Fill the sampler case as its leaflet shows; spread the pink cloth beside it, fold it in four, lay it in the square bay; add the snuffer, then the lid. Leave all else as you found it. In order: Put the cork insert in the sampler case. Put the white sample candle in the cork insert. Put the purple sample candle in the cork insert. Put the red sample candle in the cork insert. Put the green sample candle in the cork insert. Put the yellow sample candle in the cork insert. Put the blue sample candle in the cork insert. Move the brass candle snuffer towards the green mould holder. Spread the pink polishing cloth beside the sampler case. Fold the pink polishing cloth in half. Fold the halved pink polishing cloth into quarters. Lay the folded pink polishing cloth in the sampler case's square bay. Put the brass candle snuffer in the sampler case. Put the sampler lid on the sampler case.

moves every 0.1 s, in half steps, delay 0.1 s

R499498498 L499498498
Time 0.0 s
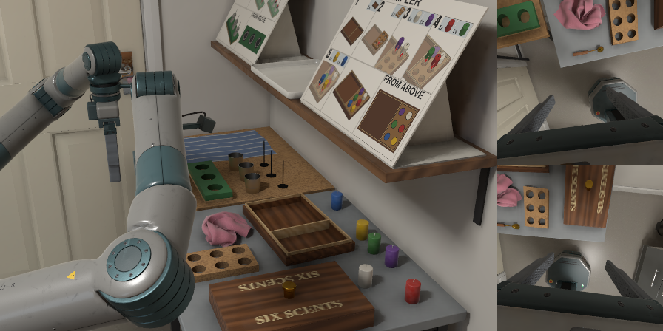C523 R461629483500600500525500403128e466599408 L417636578500600500525500403128e365607632

R499494498 L499494498
R499484496e501488502 L499482498e502486499
R497468497e500472500 L497466497e502470499
R497448497e501456502 L497448497e504454499
R497434497e499442502 L497434497e506444498
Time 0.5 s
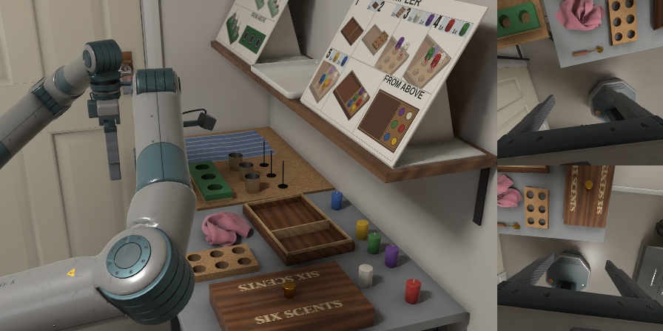C523 R462627483500600500525500403128e466597408 L417634579500600500525500403128e365605632

R498434499e499442504 L499434498e506442498
R498438499e501444502 L499438498e504444499
R498442499e501446502 L499440498e504444499
R499442498e501446502 L497442497e504444499
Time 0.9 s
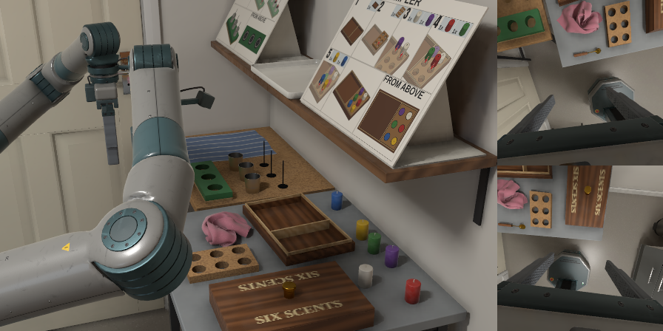C523 R461617483500600500525500403128e465588408 L417624579500600500525500403128e365596632

R499444498e502448499 L497442497e502446499
R499444498e502448499 L497444497e502446499
R497444497e502448499 L499444498e502446499
R497444497e502448499 L499442498e504446499
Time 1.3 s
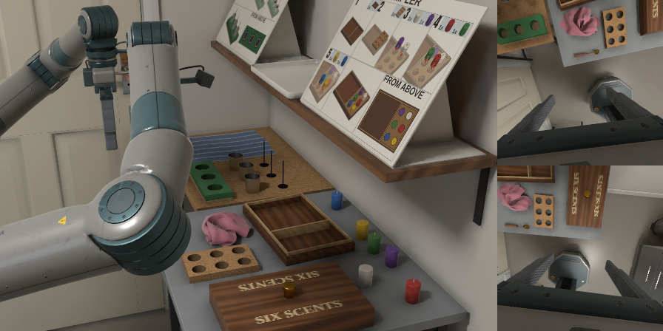C523 R461608483500600500525500403128e465579408 L417615578500600500525500403128e365587632

R497450497e502450499 L499448498e502448499
R499462498e504460499 L497460497e501456502
R499478498
hold
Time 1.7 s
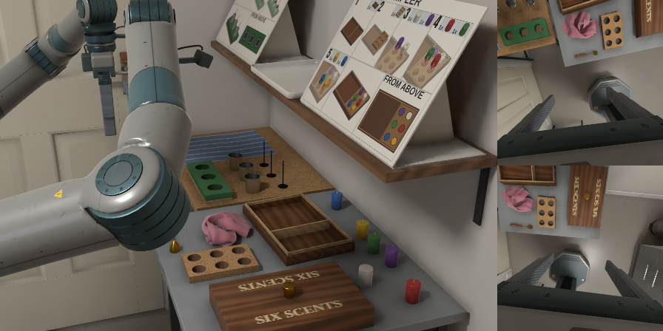C523 R461600483500600500525500403128e466570408 L417607579500600500525500403128e365579632

L499496498
hold
hold
hold
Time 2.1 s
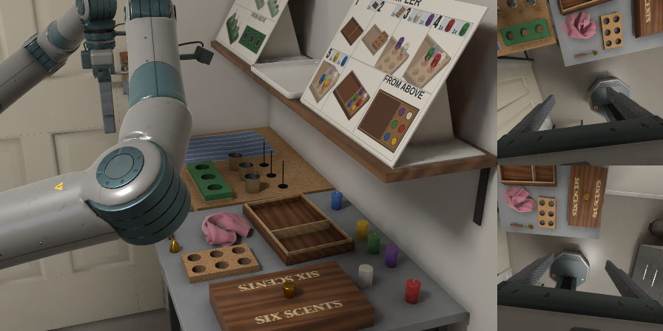C523 R462599483500600500525500403128e466569408 L417606579500600500525500403128e364577632

hold
B503505502
B511517506
B519530511
B525540514
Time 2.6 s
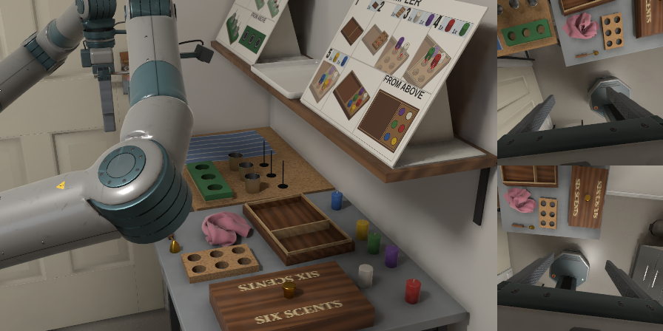C523 R462598486500600501525500403128e467569412 L417605581500600501525501403128e364577635

B527542515
B524537513
B516525509
B506511504
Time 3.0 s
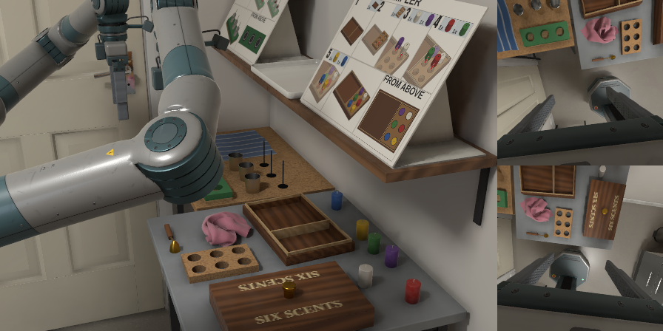C523 R468599512500600499529499404128e475569436 L419607605499600499529499404128e364577655

hold
hold
hold
hold
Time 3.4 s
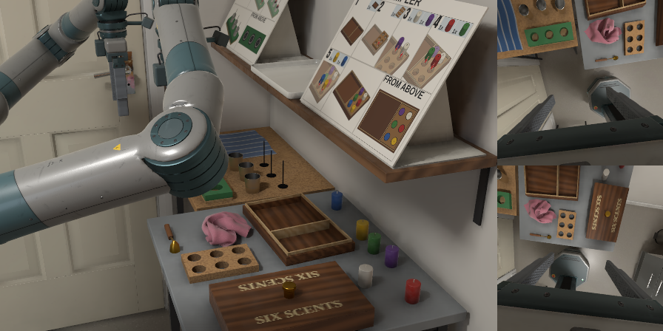C523 R468598513500600500530500405128e476569439 L418605606500600500530500404128e364577658

hold
hold
hold
hold
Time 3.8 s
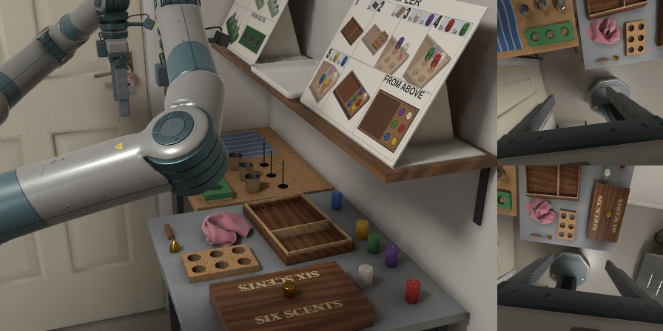C523 R468599515500600500530500405128e476569440 L419606608500600500530500405128e363577658

hold
hold
hold
hold
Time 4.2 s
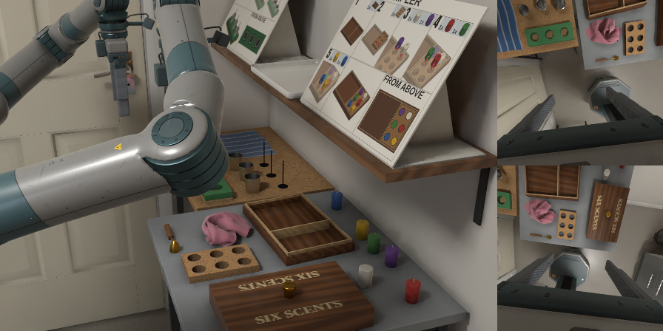C523 R468599515500600500530500405128e476569439 L419606607500600500530500405128e363577658

R498502499500500500460
R499514502501500498460e498496494
R497534509503500495460e497490489
R497564520503500489460e492478479
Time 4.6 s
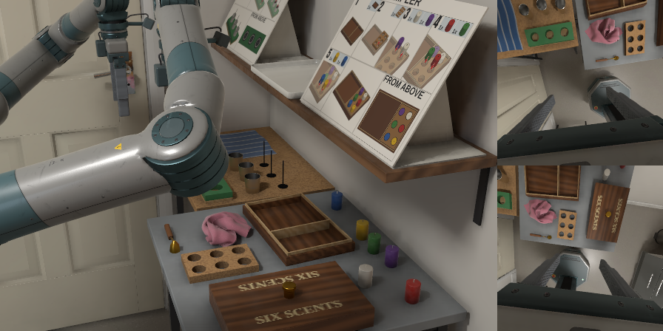C523 R468599515500600500530500405088e476569439 L419606607500600500530500405128e363577658

R496590528504500486466e490474482
R496610535506500484500e498494494
R494620537507500481500e508522506
R493624540509500481500e515544521
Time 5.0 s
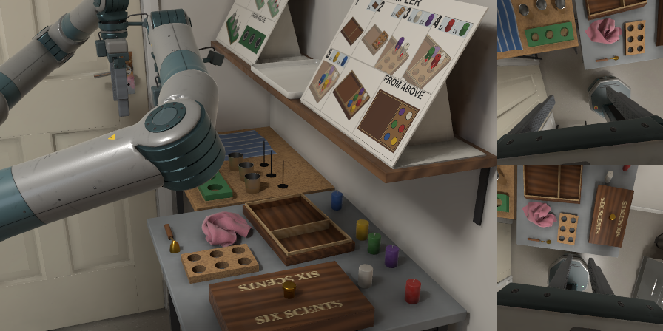C523 R468612519507600501530499404039e475565437 L418606607500600500530500405128e363577658

R493626540509500481500
R494626542507500481500
R493626540507500481500
R494624542507500481500
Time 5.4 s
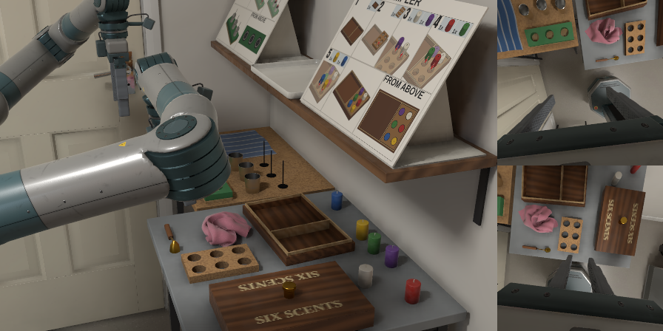C523 R467632526517598505529499404039e478573441 L419606607500600500530500405128e363577658

R493624540507498481500
R493622540509498481500
R492620538507498481500
R493602533507500483500
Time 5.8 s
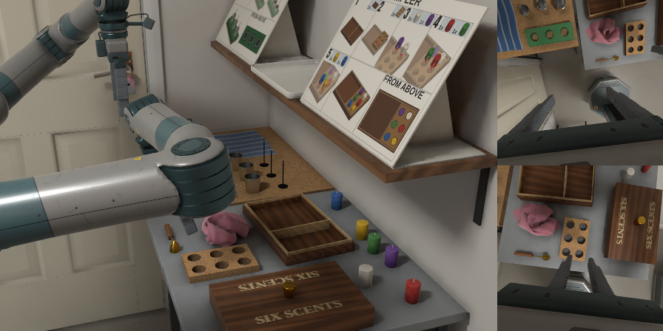C523 R466652533528596508530499404039e480584449 L419606607500600500530500405128e363577658

R493580527504500486500
R496550516
R498526507503500495500
R499510502
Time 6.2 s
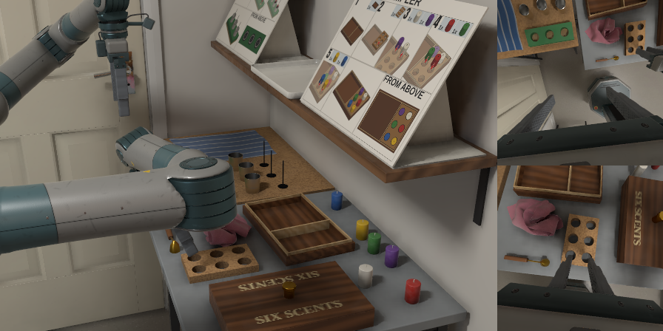C523 R466666537535593510530500404039e480593456 L419606607500600500530500405128e363577658

hold
hold
hold
hold
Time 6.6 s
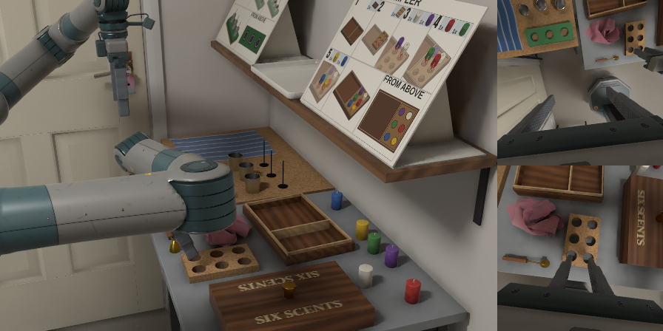C523 R466669538536593511530500404039e480595456 L419606607500600500530500405128e363577658

hold
hold
R497496497
hold
hold
R499498496
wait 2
R506512500
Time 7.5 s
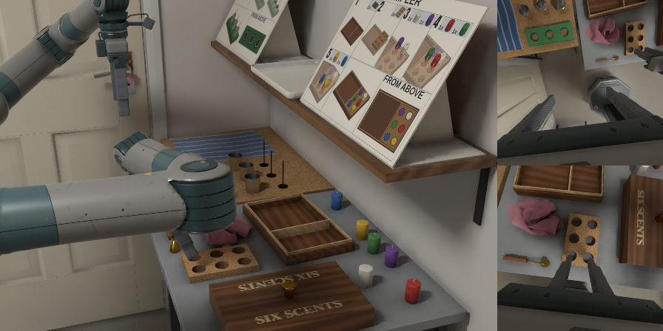C523 R465668538536593511530500404039e480594456 L419606607500600500530500405128e363577658

R513528502
R518542503
R518546503
R511542501
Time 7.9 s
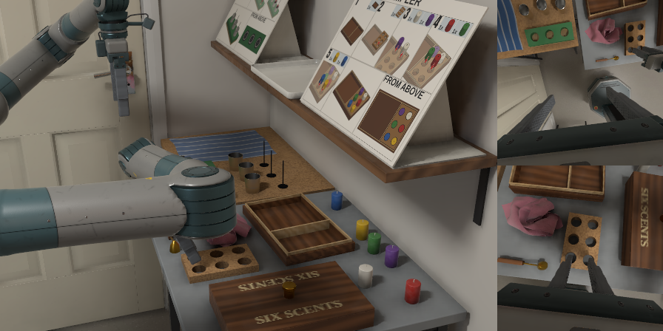C523 R467673539536593511530500404039e480597456 L419606607500600500530500405128e363577658

R506534500
R502522499
hold
hold
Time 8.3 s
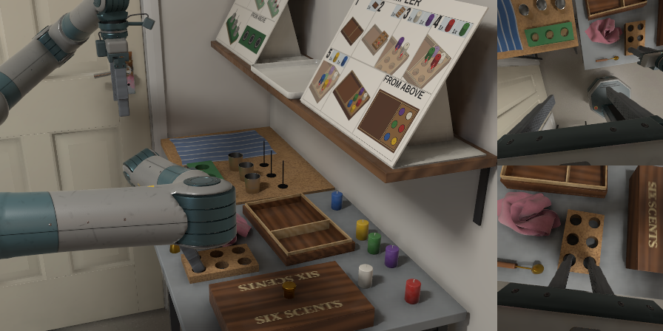C523 R469678539536593511530500404039e480601456 L419606607500600500530500405128e363577658

hold
hold
R498498499500500500473
hold
hold
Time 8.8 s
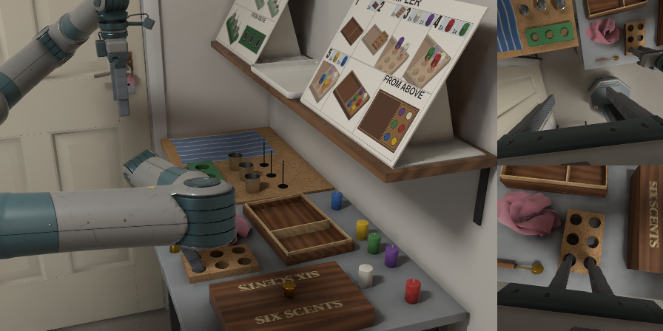C523 R469679539536593511530500404024e480601456 L419606607500600500530500405128e363577658

hold
hold
R499498496500500500493
R499498496500500500504
hold
R499498498
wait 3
R499480498
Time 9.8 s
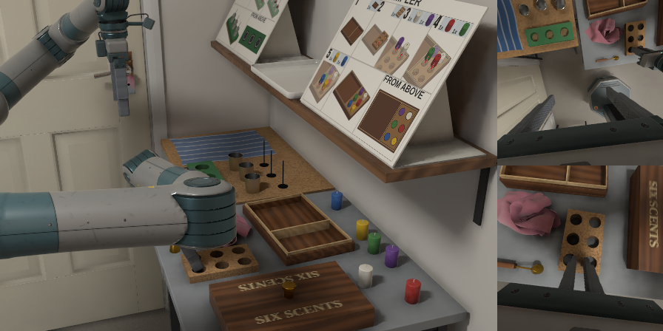C523 R469679539536593511530500404017e480601456 L419606607500600500530500405128e363577658

R506462500
R533442511
R563436521500498500500
R591438531500496500500
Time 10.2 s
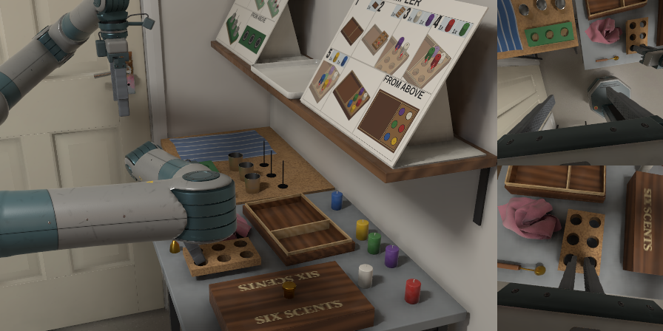C523 R471673540536593511530500404017e480599456 L419606607500600500530500405128e363577658

R608450539
R619464542501496498500
R624478544501496498500
R626488544501494498500
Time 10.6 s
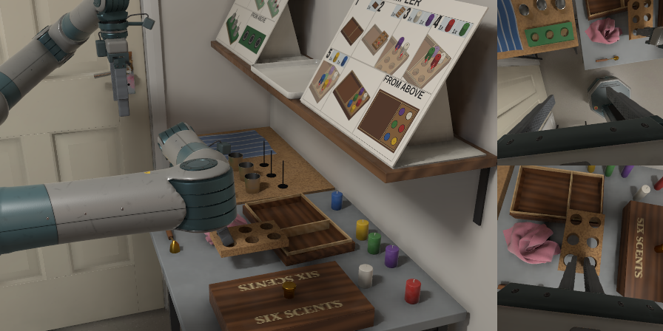C523 R488666546535593511532499405017e480593456 L419606607500600500530500405128e363577658

R626494546
R628496543503494497500
R623498542
R609504536503494497500
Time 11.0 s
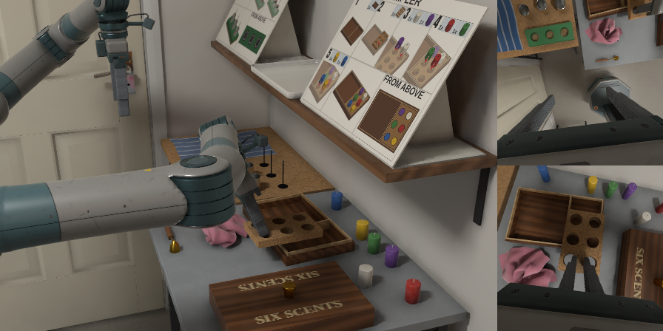C523 R508665554534593512534500406017e479594460 L419606607500600500530500405128e363577658

R588508528501496498500
R555510517
R528508508
hold
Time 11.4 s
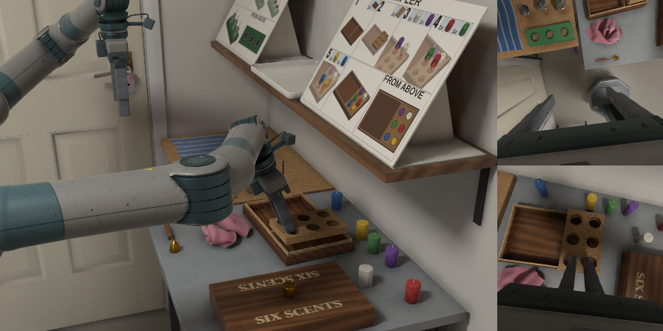C523 R522666559534593514536500407017e478596467 L419606608500600500530500405128e363577658

hold
hold
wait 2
R498496499507500508500
R496494499513500515500
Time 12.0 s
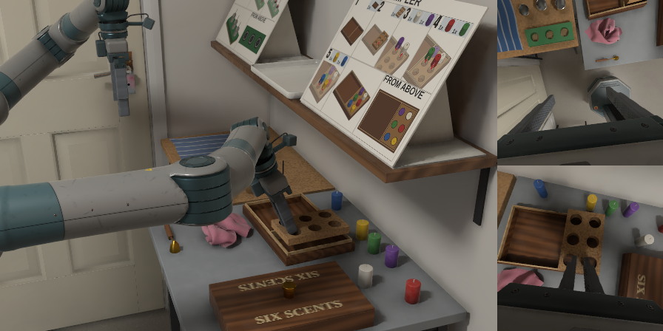C523 R523667559535593514536500407017e478597467 L419606607500600500530500405128e363577658

R498498499513500517500
R498506499513500515500
R501510498
R505512494
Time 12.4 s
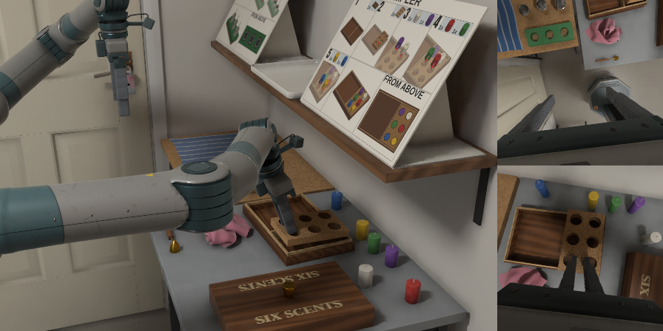C523 R522667559528594519536508407017e479599465 L419606607500600500530500405128e363577658

R507512494499500496500
R505514494495500491500
R501518498492500488500
R498520499490500486500
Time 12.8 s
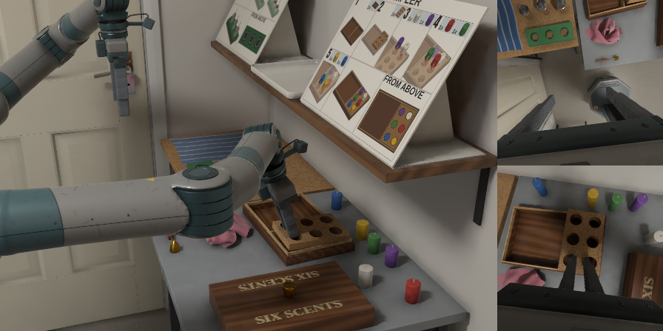C523 R523669559526594520536510407017e479601464 L419606607500600500530500405128e363577658

R496524499490500486500
R496526499492500488500
R496528499
R498526499
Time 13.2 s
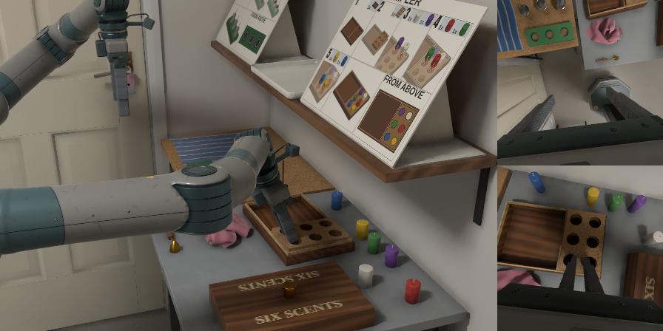C523 R523674559534593515536501407017e478601467 L419606608500600500530500405128e363577658

R498518499
hold
hold
hold
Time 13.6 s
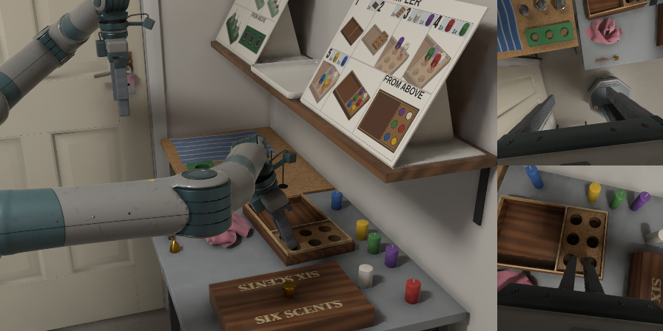C523 R523677559535592514536500407017e478603468 L419606607500600500530500405128e363577658

R498498499500500500522
hold
hold
R499498496
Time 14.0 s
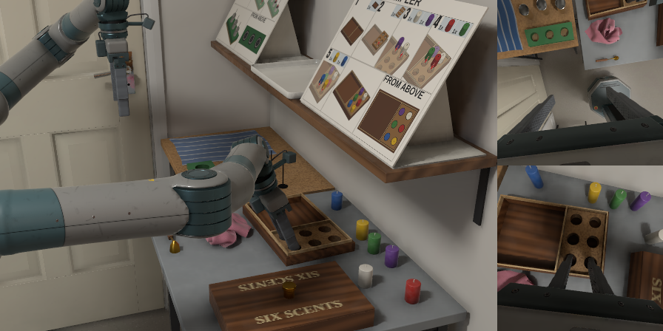C523 R523677559535592514536500407039e478603468 L419606607500600500530500405128e363577658

hold
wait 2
R499480498
R502460493
R522446470504500493500
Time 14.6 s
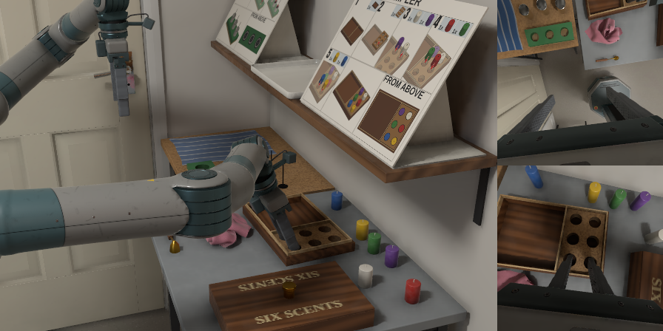C523 R523677559535593514536500407039e478603468 L419606607500600500530500405128e363577658

R545446441506500484500
R568456413510500476500
R582466396510500472500
R588472388512500469500
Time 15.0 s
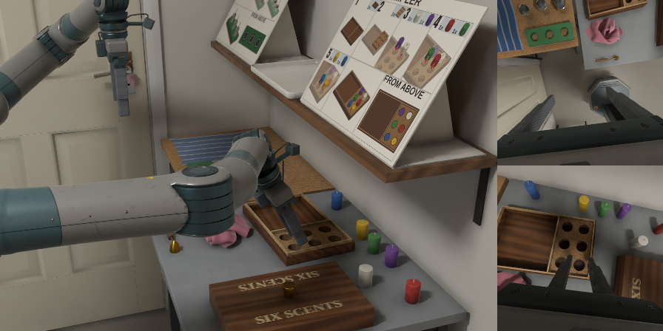C523 R527670554540590515536500407039e480599459 L418606608500600500530500405128e363577658

R589476386514500469500
R589476386513500467500
R586478389512500469500
R573480403510500472500
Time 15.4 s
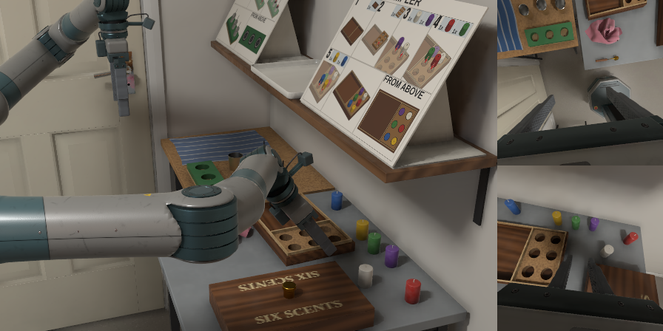C523 R543665535556580522536500407039e481599439 L419606607500600500530500405128e363577658

R558482422508500479500
R537488449506500486500
R519492473
R507496489
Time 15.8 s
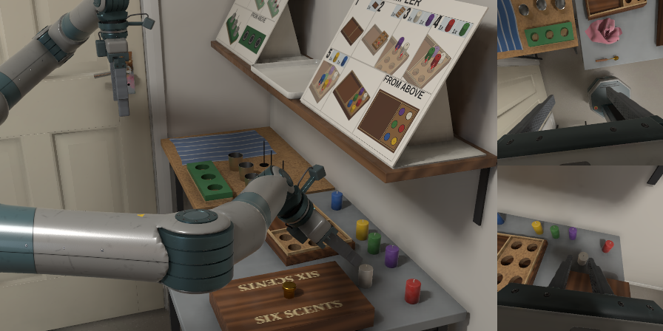C523 R553663522565571526536500407039e480600425 L419606607500600500530500405128e363577658

R503496495
hold
hold
hold
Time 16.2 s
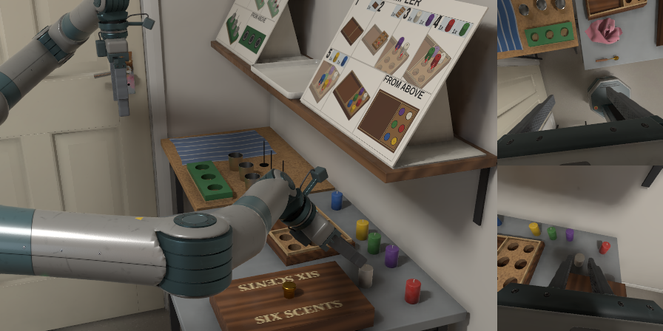C523 R555662520567570526537500407039e480601424 L419606607500600500530500405128e363577658

hold
R506508500499500498513
R518518505
R531536512
R540546515
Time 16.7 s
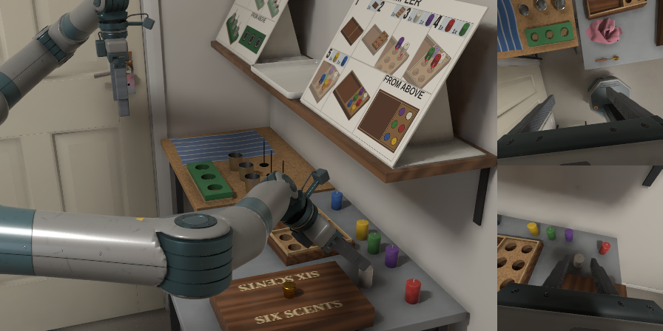C523 R557664521567569526536500407052e480601425 L419606607500600500530500405128e363577658

R536546514
R526540509
R512524505
R504510501
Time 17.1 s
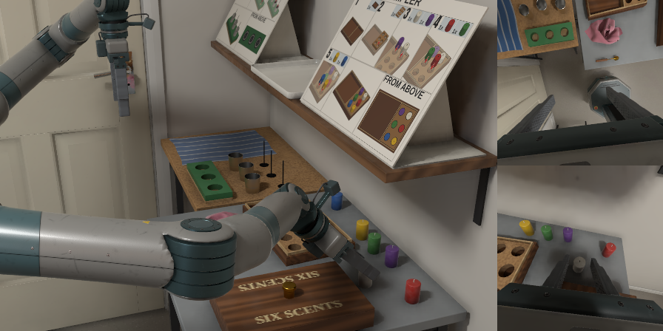C523 R562672523567570526537500407052e480606430 L419606607500600500530500405128e363577658

hold
hold
hold
R499498498500500500470
hold
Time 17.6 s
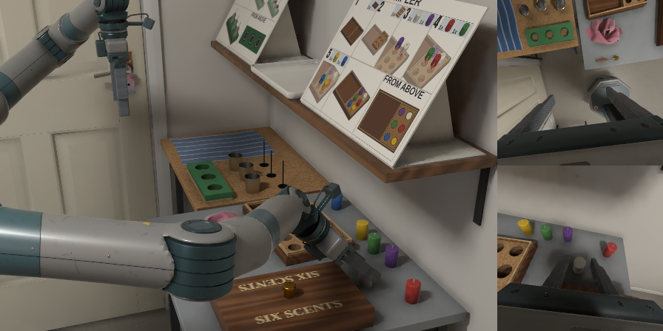C523 R563672523567569526536500407052e480607431 L419606607500600500530500405128e363577658

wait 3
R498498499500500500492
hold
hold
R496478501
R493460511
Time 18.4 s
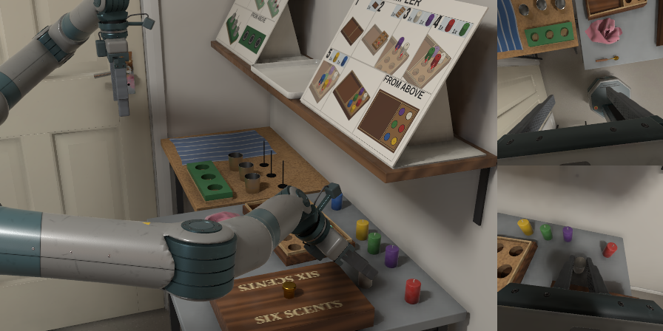C523 R563673523567569526536499407028e480607431 L419606607500600500530500405128e363577658

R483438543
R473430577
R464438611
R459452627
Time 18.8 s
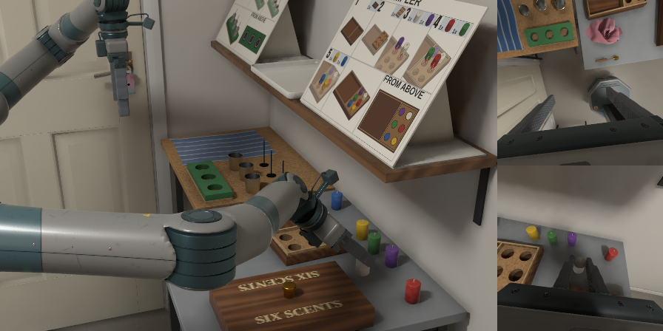C523 R561665529567569526537500407029e481603434 L419606607500600500530500405128e363577658

R457472636
R457486636
R461498622502500499500
R467506600
